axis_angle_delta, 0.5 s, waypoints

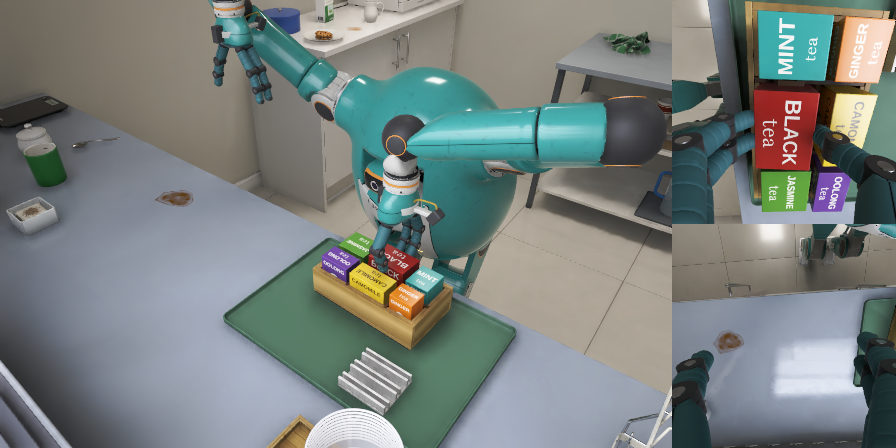R 307 -286 305, 0 0 -100, 0 100 0, 126, tips 0 -75 146, 12 74 147, -12 74 147. L 356 160 102, 4 1 -100, 100 -3 4, 49, tips 0 34 145, 12 -32 147, -12 -32 147. Base. Camera 951 548 688, -61 -54 -59, -65 76 -2

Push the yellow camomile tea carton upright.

left position: -0.3 0.0 0.3; rotation: 0.06 1.00 -0.07 0.6; gripper: 5.4; thumb: 0.0 0.4 0.0; index: 0.0 -0.3 0.0; middle: 0.0 -0.3 0.0
base: 0.0 0.0 0.0
